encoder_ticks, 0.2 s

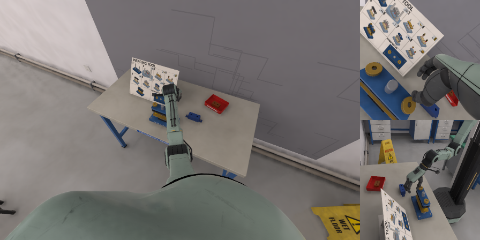R joints -37 34 71 -12 -70 20, 672 413 962, 0 0 -100, 95 30 0, 48, tips 21 28 147, 30 95 150, 8 96 150, -13 48 80. Torso joints 742. Base. Camera 94 36 1713, 51 29 -81, 49 -87 0
1631,2434,2855,1909,1255,2275,48,21,28,147,30,95,150,8,96,150,-13,48,80,742,0,0,2048

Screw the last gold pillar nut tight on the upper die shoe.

1643,2406,2900,1918,1240,2256,57,17,18,148,30,96,150,8,96,150,-13,48,79,742,0,0,2048
